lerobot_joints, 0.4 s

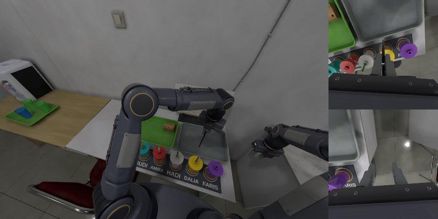R joints 16 28 -11 94 -17 50 -15, 447 -409 163, 0 0 -100, 0 -100 0, 39. L joints -34 46 16 75 -26 77 35, 430 -100 296, 0 0 -100, -37 -93 0, 7. Torso joints 526. Base. Camera 52 20 789, 69 19 -70, 27 -96 0
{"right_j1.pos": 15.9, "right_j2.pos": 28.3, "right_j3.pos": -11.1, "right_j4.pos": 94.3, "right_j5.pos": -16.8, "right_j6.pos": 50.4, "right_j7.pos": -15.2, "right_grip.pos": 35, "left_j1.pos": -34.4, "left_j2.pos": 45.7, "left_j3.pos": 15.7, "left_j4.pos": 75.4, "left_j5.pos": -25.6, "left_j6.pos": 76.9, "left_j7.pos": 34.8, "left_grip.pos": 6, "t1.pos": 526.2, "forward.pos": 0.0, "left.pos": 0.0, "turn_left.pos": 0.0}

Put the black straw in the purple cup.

{"right_j1.pos": 15.8, "right_j2.pos": 28.4, "right_j3.pos": -11.1, "right_j4.pos": 94.4, "right_j5.pos": -16.8, "right_j6.pos": 50.4, "right_j7.pos": -15.1, "right_grip.pos": 35, "left_j1.pos": -43.9, "left_j2.pos": 51.2, "left_j3.pos": 19.1, "left_j4.pos": 69.2, "left_j5.pos": -25.4, "left_j6.pos": 80.3, "left_j7.pos": 42.4, "left_grip.pos": 0, "t1.pos": 526.7, "forward.pos": -0.1, "left.pos": 0.0, "turn_left.pos": 0.0}
